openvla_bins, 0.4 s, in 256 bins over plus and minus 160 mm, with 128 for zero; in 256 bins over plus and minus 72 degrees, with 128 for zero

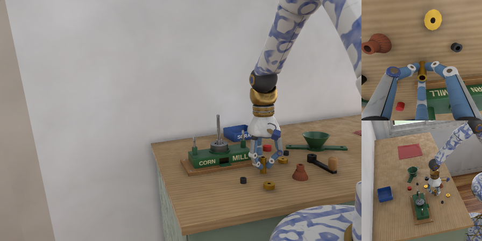R 247 128 824, 7 97 23, -90 -4 44, 12, tips 0 -13 146, 13 7 146, -12 7 146. Base. Camera 369, -8 -97 -23

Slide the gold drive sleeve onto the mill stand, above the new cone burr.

111 84 129 127 125 127 1 128 128 128 128 128 128 128 128 128 128 128 128
